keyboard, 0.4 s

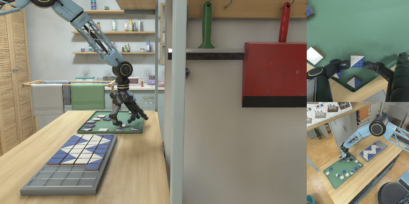R -144 343 1272, 3 100 2, 70 -4 71, 38, tips 0 -32 158, 30 119 162, 0 30 160, -30 122 159. Camera 364, 0 18 98, 100 0 0

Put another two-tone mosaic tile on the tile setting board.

> f7 s1
